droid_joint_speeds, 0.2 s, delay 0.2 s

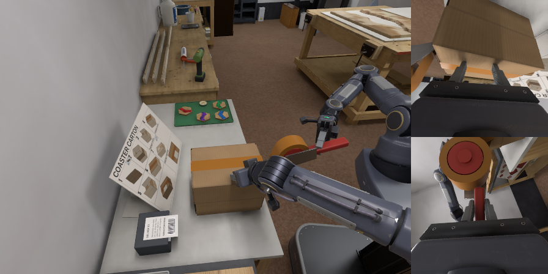R joints 89 70 80 135 -14 17 -164, 375 -115 1059, 43 89 -15, -24 -4 -97, 23. L joints 11 60 44 69 -34 44 -39, 647 -5 1029, 27 -57 -78, 91 42 0, 60. Torso joints 580. Base. Camera 714 426 1591, 9 -73 -68, -99 -10 -3

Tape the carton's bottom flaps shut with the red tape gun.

[-0.36, -0.73, 0.25, -0.36, 0.29, 0.31, 1.02, 1.00, 0.00, -0.01, 0.00, 0.00, 0.00, 0.01, 0.00, 0.46, -0.007, 0.000, 0.000, 0.00]
